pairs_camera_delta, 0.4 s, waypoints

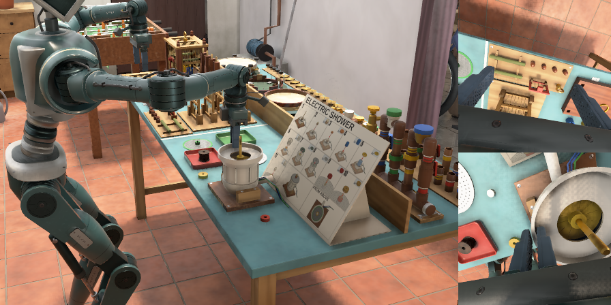R 17 -30 1660, -1 92 40, 24 39 -89, 9. L -334 -335 2085, 0 91 41, -39 -37 84, 110. Base. Camera 791, 0 -91 -41

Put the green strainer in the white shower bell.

R: position x=+0 y=+0 z=+0 rotation rx=+0.0 ry=+0.9 rz=+0.4 grip=+15 | L: position x=+0 y=+0 z=+0 | base forward=+0 left=+0 turn_left=+0.0
